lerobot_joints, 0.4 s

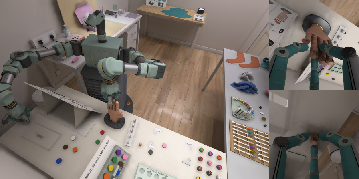R joints 101 43 -110 67 -107 97 -77, 594 -373 27, 0 0 -100, -36 -93 0, 27, tips 0 -22 147, 19 10 146, -19 11 146. L joints 112 38 -85 99 -119 131 149, 478 189 227, 5 -1 -100, -68 73 -4, 30, tips 0 23 146, 20 -12 146, -20 -11 146. Torso joints 216. Base. Camera 932 369 844, -68 -7 -73, -16 98 6
{"right_j1.pos": 100.5, "right_j2.pos": 43.3, "right_j3.pos": -110.2, "right_j4.pos": 67.1, "right_j5.pos": -107.3, "right_j6.pos": 97.1, "right_j7.pos": -76.6, "right_grip.pos": 19, "right_thumb_x.pos": 0.0, "right_thumb_y.pos": -21.5, "right_thumb_z.pos": 146.5, "right_index_x.pos": 18.7, "right_index_y.pos": 10.5, "right_index_z.pos": 146.1, "right_middle_x.pos": -18.9, "right_middle_y.pos": 10.9, "right_middle_z.pos": 146.3, "left_j1.pos": 112.3, "left_j2.pos": 38.2, "left_j3.pos": -84.6, "left_j4.pos": 99.0, "left_j5.pos": -119.2, "left_j6.pos": 130.9, "left_j7.pos": 149.3, "left_grip.pos": 21, "left_thumb_x.pos": 0.0, "left_thumb_y.pos": 22.6, "left_thumb_z.pos": 146.1, "left_index_x.pos": 19.7, "left_index_y.pos": -12.0, "left_index_z.pos": 146.2, "left_middle_x.pos": -20.1, "left_middle_y.pos": -10.7, "left_middle_z.pos": 146.1, "t1.pos": 215.9, "forward.pos": 0.0, "left.pos": 0.0, "turn_left.pos": 0.0}

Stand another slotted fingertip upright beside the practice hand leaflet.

{"right_j1.pos": 99.7, "right_j2.pos": 43.4, "right_j3.pos": -110.1, "right_j4.pos": 67.2, "right_j5.pos": -107.4, "right_j6.pos": 96.3, "right_j7.pos": -76.2, "right_grip.pos": 10, "right_thumb_x.pos": 0.0, "right_thumb_y.pos": -12.9, "right_thumb_z.pos": 146.5, "right_index_x.pos": 13.7, "right_index_y.pos": 7.7, "right_index_z.pos": 146.1, "right_middle_x.pos": -12.5, "right_middle_y.pos": 7.6, "right_middle_z.pos": 146.4, "left_j1.pos": 112.3, "left_j2.pos": 38.2, "left_j3.pos": -84.6, "left_j4.pos": 99.0, "left_j5.pos": -119.2, "left_j6.pos": 130.9, "left_j7.pos": 149.3, "left_grip.pos": 21, "left_thumb_x.pos": 0.0, "left_thumb_y.pos": 22.6, "left_thumb_z.pos": 145.9, "left_index_x.pos": 19.8, "left_index_y.pos": -11.9, "left_index_z.pos": 146.1, "left_middle_x.pos": -20.1, "left_middle_y.pos": -10.9, "left_middle_z.pos": 146.0, "t1.pos": 215.9, "forward.pos": -0.1, "left.pos": 0.0, "turn_left.pos": 0.0}
